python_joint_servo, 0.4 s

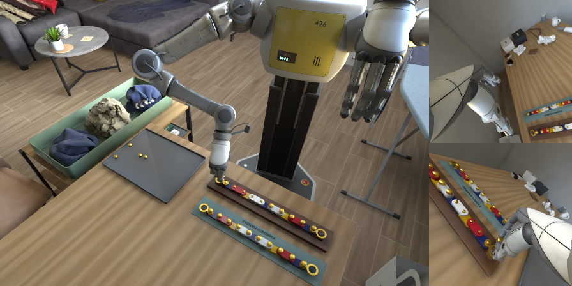R joints 48 57 -98 129 2 -71 100, 473 -162 71, 0 0 -100, 99 14 0, 2, tips 18 39 122, 18 66 124, 7 49 67, -11 46 60. L joints 100 63 -58 123 83 -96 81, 581 128 582, 0 0 -100, -100 0 0, 104, tips 9 10 133, 25 -112 135, 6 -113 135, -11 -113 131. Torso joints 775. Base. Camera 1056 45 863, -66 -27 -71, -37 93 -1
right.servo_j([0.838, 0.993, -1.703, 2.260, 0.037, -1.234, 1.750])
right.gripper.move(0.002)
right.move_thumb(0.018, 0.039, 0.122)
right.move_index(0.018, 0.066, 0.124)
right.move_middle(0.007, 0.049, 0.067)
right.move_ring(-0.011, 0.046, 0.060)
left.servo_j([1.743, 1.094, -1.015, 2.144, 1.453, -1.682, 1.422])
left.gripper.move(0.104)
left.move_thumb(0.009, 0.010, 0.133)
left.move_index(0.025, -0.112, 0.135)
left.move_middle(0.006, -0.113, 0.135)
left.move_ring(-0.011, -0.113, 0.131)
torso.move(0.775)
base.move(0.000, 0.000, 0.000)

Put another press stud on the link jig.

right.servo_j([0.910, 0.728, -1.679, 2.162, 0.141, -1.389, 1.770])
right.gripper.move(0.000)
right.move_thumb(0.018, 0.045, 0.120)
right.move_index(0.020, 0.060, 0.120)
right.move_middle(0.007, 0.048, 0.068)
left.servo_j([1.743, 1.095, -1.014, 2.145, 1.454, -1.682, 1.423])
